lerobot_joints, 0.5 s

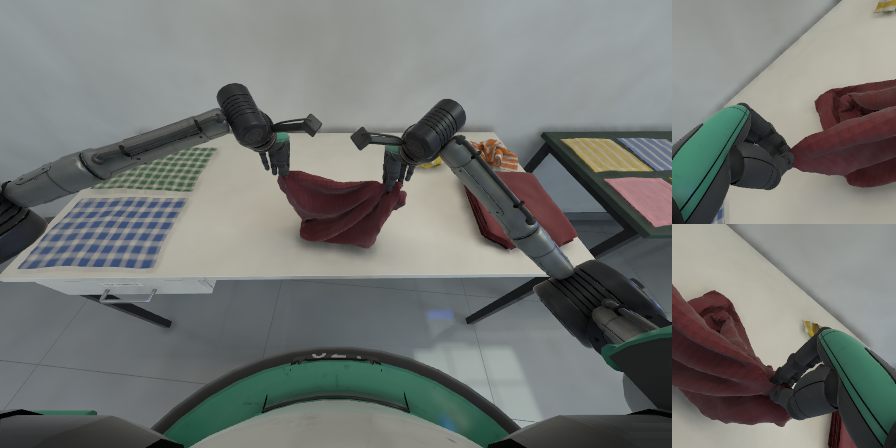R joints 38 32 -37 117 24 -95 45, 487 -126 1059, 1 0 -100, 100 -1 1, 0, tips 15 36 124, 22 48 125, 5 50 125, -13 47 122, -28 49 110. L joints 73 46 -75 108 46 -77 62, 520 125 1061, -1 1 -100, -100 1 1, 0, tips 17 -49 121, 16 -61 126, 4 -47 121, -12 -50 122, -28 -52 109. Torso joints 375. Base. Head 0 52. Camera 84 0 1425, 61 0 -80, 0 -100 0
{"right_j1.pos": 37.5, "right_j2.pos": 31.9, "right_j3.pos": -37.2, "right_j4.pos": 116.6, "right_j5.pos": 23.9, "right_j6.pos": -95.1, "right_j7.pos": 44.7, "right_grip.pos": 0, "right_thumb_x.pos": 15.3, "right_thumb_y.pos": 35.7, "right_thumb_z.pos": 124.3, "right_index_x.pos": 21.6, "right_index_y.pos": 48.3, "right_index_z.pos": 125.0, "right_middle_x.pos": 5.0, "right_middle_y.pos": 49.6, "right_middle_z.pos": 125.4, "right_ring_x.pos": -12.9, "right_ring_y.pos": 47.2, "right_ring_z.pos": 121.9, "right_little_x.pos": -27.9, "right_little_y.pos": 48.7, "right_little_z.pos": 109.6, "left_j1.pos": 72.6, "left_j2.pos": 45.6, "left_j3.pos": -75.3, "left_j4.pos": 108.3, "left_j5.pos": 45.9, "left_j6.pos": -77.3, "left_j7.pos": 62.2, "left_grip.pos": 0, "left_thumb_x.pos": 17.0, "left_thumb_y.pos": -48.7, "left_thumb_z.pos": 120.6, "left_index_x.pos": 15.6, "left_index_y.pos": -61.1, "left_index_z.pos": 126.2, "left_middle_x.pos": 4.5, "left_middle_y.pos": -47.2, "left_middle_z.pos": 121.3, "left_ring_x.pos": -12.2, "left_ring_y.pos": -50.2, "left_ring_z.pos": 122.0, "left_little_x.pos": -28.0, "left_little_y.pos": -51.8, "left_little_z.pos": 109.4, "t1.pos": 374.8, "forward.pos": 0.0, "left.pos": 0.0, "turn_left.pos": 0.0, "pan.pos": 0.0, "tilt.pos": 51.6}

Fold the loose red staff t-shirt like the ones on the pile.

{"right_j1.pos": 37.8, "right_j2.pos": 31.7, "right_j3.pos": -37.2, "right_j4.pos": 115.8, "right_j5.pos": 23.9, "right_j6.pos": -94.7, "right_j7.pos": 44.4, "right_grip.pos": 0, "right_thumb_x.pos": 19.1, "right_thumb_y.pos": 70.5, "right_thumb_z.pos": 107.2, "right_index_x.pos": 18.0, "right_index_y.pos": 28.4, "right_index_z.pos": 114.3, "right_middle_x.pos": 4.4, "right_middle_y.pos": 40.5, "right_middle_z.pos": 119.6, "right_ring_x.pos": -12.9, "right_ring_y.pos": 47.0, "right_ring_z.pos": 121.9, "right_little_x.pos": -27.9, "right_little_y.pos": 49.5, "right_little_z.pos": 109.5, "left_j1.pos": 72.6, "left_j2.pos": 45.1, "left_j3.pos": -75.4, "left_j4.pos": 107.3, "left_j5.pos": 46.0, "left_j6.pos": -77.0, "left_j7.pos": 61.8, "left_grip.pos": 0, "left_thumb_x.pos": 19.4, "left_thumb_y.pos": -70.3, "left_thumb_z.pos": 107.7, "left_index_x.pos": 19.4, "left_index_y.pos": -37.5, "left_index_z.pos": 117.1, "left_middle_x.pos": 4.7, "left_middle_y.pos": -45.6, "left_middle_z.pos": 120.4, "left_ring_x.pos": -12.2, "left_ring_y.pos": -51.0, "left_ring_z.pos": 122.0, "left_little_x.pos": -28.0, "left_little_y.pos": -51.8, "left_little_z.pos": 109.4, "t1.pos": 374.7, "forward.pos": -121.4, "left.pos": 1.3, "turn_left.pos": 0.1, "pan.pos": 0.0, "tilt.pos": 51.5}
